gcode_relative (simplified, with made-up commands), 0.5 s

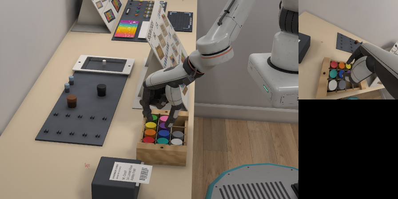R 589 310 95, 5 0 -100, 79 -62 4, 23, tips 21 35 177, 21 97 179, 8 62 105, -14 57 94, -30 55 84. Base. Camera 801 1549 859, -13 -86 -49, -99 13 2

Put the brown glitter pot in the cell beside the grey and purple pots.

G91 G1 X87.4 Y-85.4 Z-4.7 A-0.4 B0.4 C-2.5 S23.1
M100 (index) 1.1 0.5 0.0
